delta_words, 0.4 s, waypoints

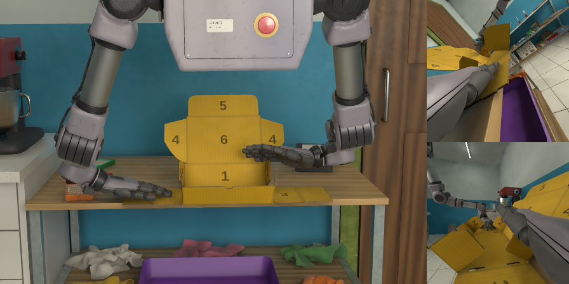R 154 432 1787, -66 61 -43, -75 -52 41, 30, tips 56 104 74, 30 143 97, 5 154 102, -20 144 98, -45 124 83. L -216 537 1766, 33 93 15, -90 36 -23, 30, tips 57 -103 75, 30 -144 96, 5 -154 101, -20 -144 98, -44 -122 85. Base. Camera 1309, 0 18 98, 100 1 0

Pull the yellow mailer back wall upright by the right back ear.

R left 3 down 27 near 18 tipaway 16 tipleft 1 close 1t500500500i500500500m500500500r501500500l500499502 L left 6 down 11 near 5 tipnear 1 ccw 1 tipleft 3 close 15t499499500i498516515m500514514r500502502l500500500 B500500500
